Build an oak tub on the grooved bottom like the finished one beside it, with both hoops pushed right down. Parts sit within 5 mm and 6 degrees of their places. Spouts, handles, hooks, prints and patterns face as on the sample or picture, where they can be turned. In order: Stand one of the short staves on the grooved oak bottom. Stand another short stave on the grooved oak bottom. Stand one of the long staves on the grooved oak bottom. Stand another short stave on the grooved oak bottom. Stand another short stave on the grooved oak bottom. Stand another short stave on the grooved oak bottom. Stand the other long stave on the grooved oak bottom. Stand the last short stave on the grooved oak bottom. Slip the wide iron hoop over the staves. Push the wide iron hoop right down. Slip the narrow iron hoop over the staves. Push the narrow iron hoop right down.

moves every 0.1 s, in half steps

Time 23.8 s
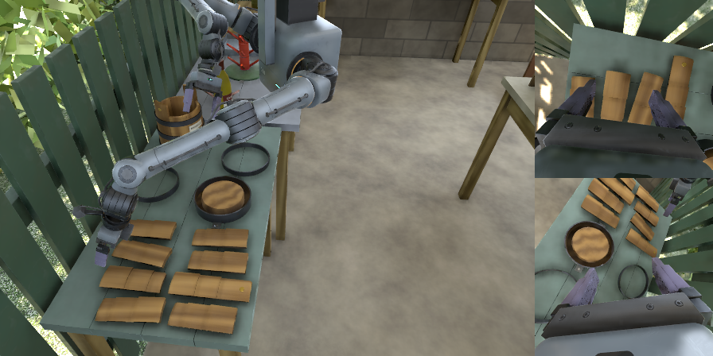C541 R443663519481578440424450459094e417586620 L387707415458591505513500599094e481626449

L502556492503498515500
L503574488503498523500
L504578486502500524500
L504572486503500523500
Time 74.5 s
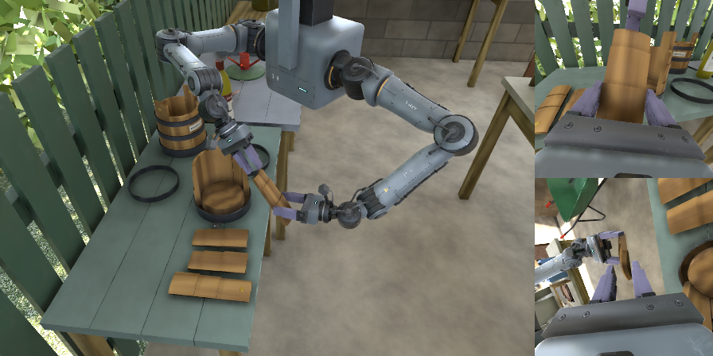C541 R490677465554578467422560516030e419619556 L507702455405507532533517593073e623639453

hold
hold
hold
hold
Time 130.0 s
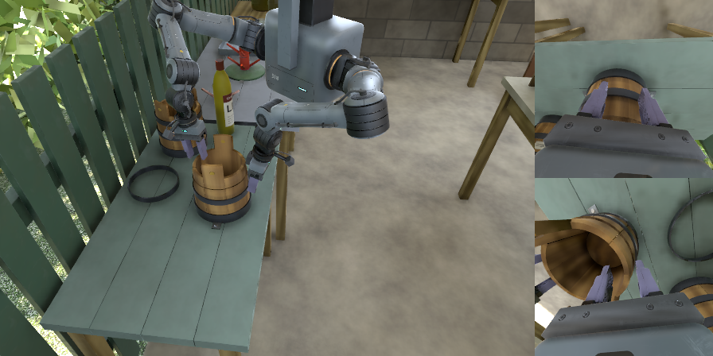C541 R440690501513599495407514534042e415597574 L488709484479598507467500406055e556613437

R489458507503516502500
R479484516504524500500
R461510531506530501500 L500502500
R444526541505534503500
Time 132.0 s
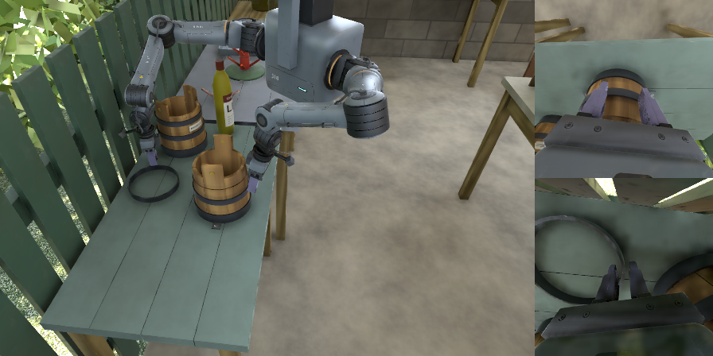C541 R385731542500600500483500598022e401624604 L488709483479598507467500406055e556613437

R500500500500502500500
hold
R501500498
hold
R500502500
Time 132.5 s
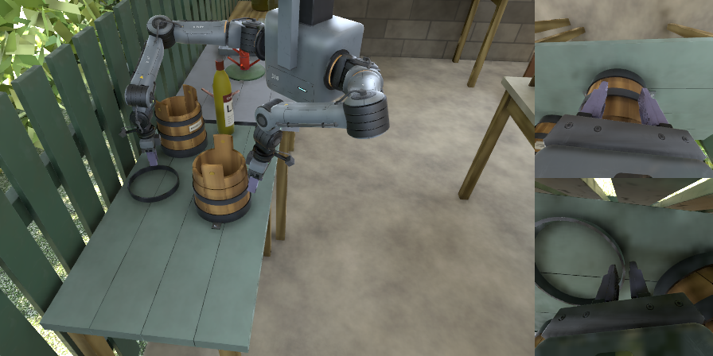C541 R385731542500600500484500599022e401624604 L488709484479598507467500406055e556613437

R500510500
R501520498
R499532497
R498538499
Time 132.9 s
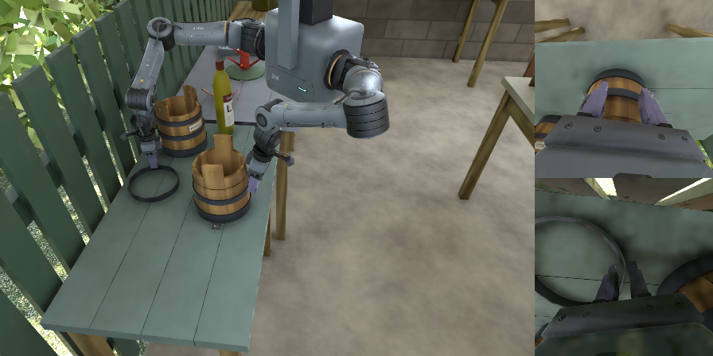C541 R385735542500600500483500599022e401626602 L488709484479598507467500406055e556613437

R500528500
R500514500
R498506499
hold
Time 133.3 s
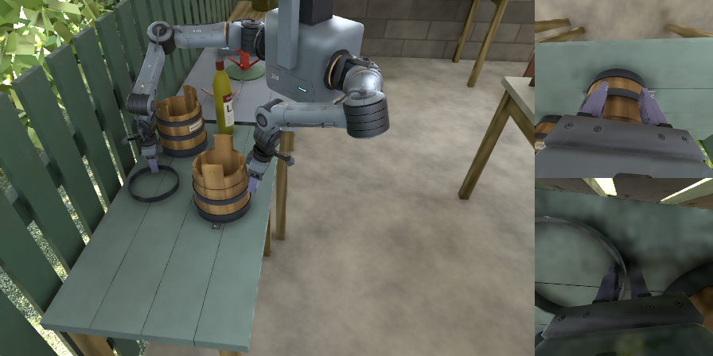C541 R385740542500600500483500599022e401629601 L488709484479598507467500406055e556613437

hold
R500500500500498500478
hold
hold
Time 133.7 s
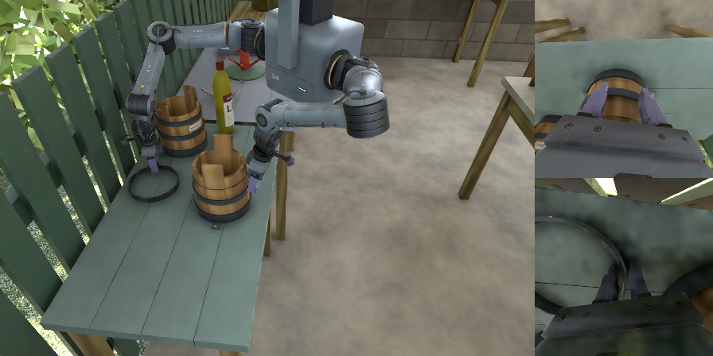C541 R385740542500600500483500598018e401629601 L488709484479598507467500406055e556613437

hold
hold
hold
R502498501
R502486501
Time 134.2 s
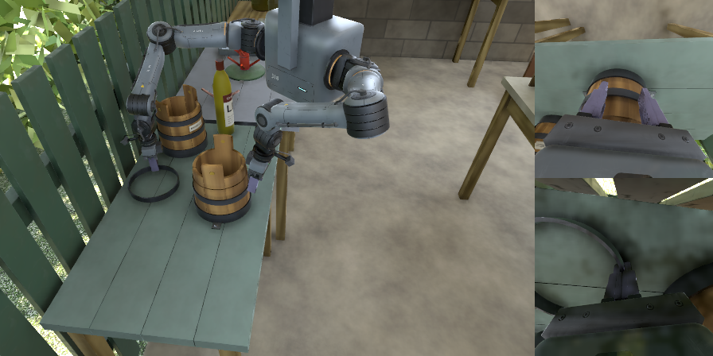C541 R385740542500600500483500598005e401629601 L488709484479598507467500406055e556613437

R500470500e499480509
R500448496e501466510 L501498498
R505428491498496499500 L504496498500502500500
R511414485498490499500 L506492497
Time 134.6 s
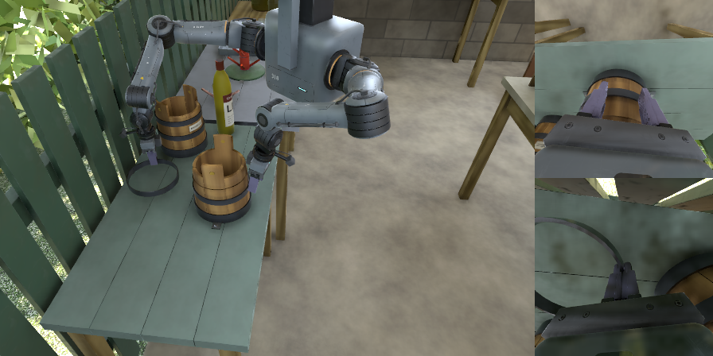C541 R386729541500600501481499598005e401622603 L488709483479598507466500406055e557612437

R516408481498488499500 L508488498
R523404476498486499500 L506484497500502500500
R530402473498484499500 L507482495
R534402469498482499500e512448491 L506476494500502500500e514480504
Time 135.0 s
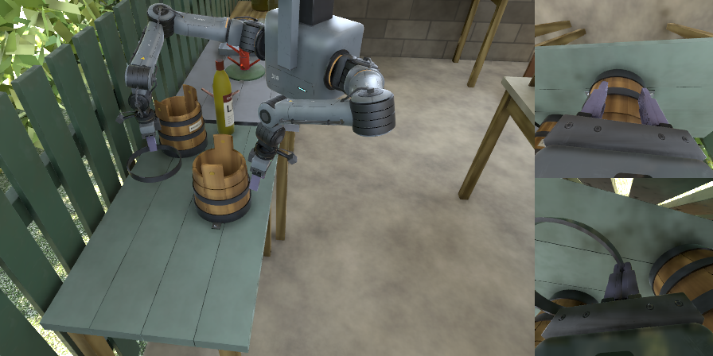C541 R391708537500600501470500595005e402612604 L490706483479598507465500406055e560611437

R538406467500482500500e515446486 L505472496500504500500
R545412463500480500500e517448482 L500468496
R553416461498478499500e524438479 L500464496501502498500
R560422456498478499500e528438472 L498458496500504500500
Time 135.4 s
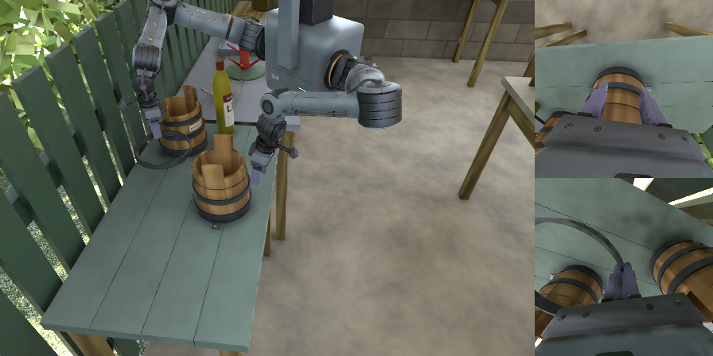C541 R401689529499600501456499590005e407599599 L491698482480598508463500407055e563606438

R564428454498476499500e532440465 L493456496500504500500
R570436451498474499500e537442461 L493452496500504500500
R574444448498472499500e536452458 L490448497500504500500
R580458447499470497500e532468454 L488444497500504500500
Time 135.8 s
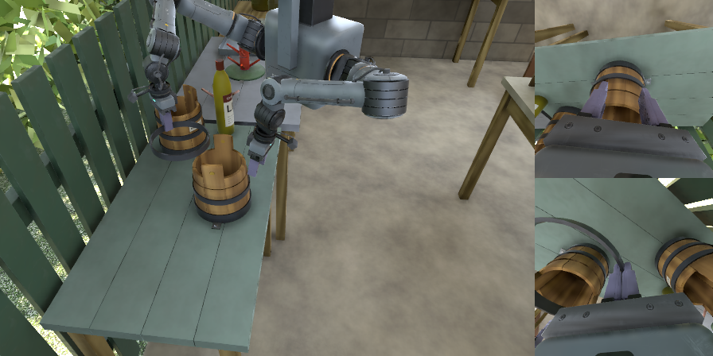C541 R416675518499600501439499579005e414587590 L489688481480598509460500408055e565601440

R582470446498468499500e531476451 L486444496500504500500
R577486452498466499500e527486453 L485452498500506500500
R569500457499464497500e524494456 L485460498500506500500
R549514468499466497500e516502465 L488474500500504500500
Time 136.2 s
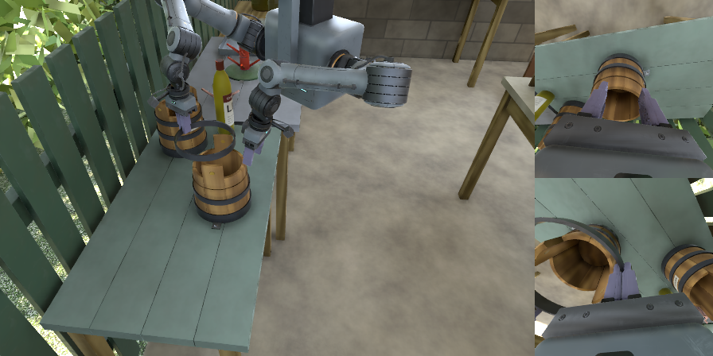C541 R433671508499600501420499560005e421583579 L486677480480598509457500410055e566595442

R531520479498470499500e506506478 L493488500500504500500
R517518491498480499500e499506490 L496498500
R506510497498488499500e497504498 L497502501
R501506498e496504502
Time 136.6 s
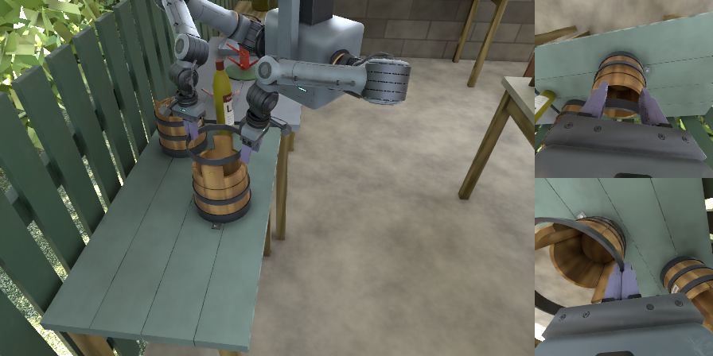C541 R437675505499600501411499546005e422584575 L485675481480598510455500411055e565594442

R500502500498500496500e498502503 L500502500
R500498500
R498496499499500497500
hold
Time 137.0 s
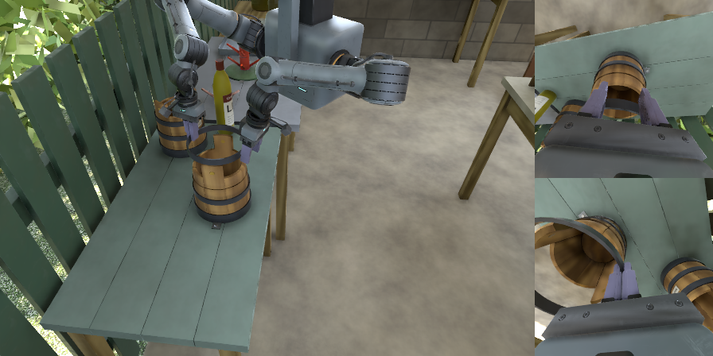C541 R437676505500600500411500545005e422584575 L485676481480598510455500411055e565595442

hold
L495500501
R500500500 L490500506
R497500501498500496500 L487500506
